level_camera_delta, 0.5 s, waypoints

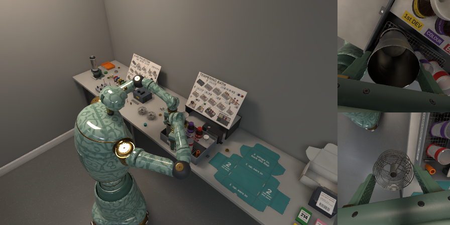R 48 976 830, -1 100 0, 49 0 87, 76. L 28 1041 1072, 0 100 0, 91 0 -41, 86. Base. Camera 2008, 0 65 76, 100 0 0

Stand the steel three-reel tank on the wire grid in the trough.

R500500500500500500494 L499515502500500500493 B500500500
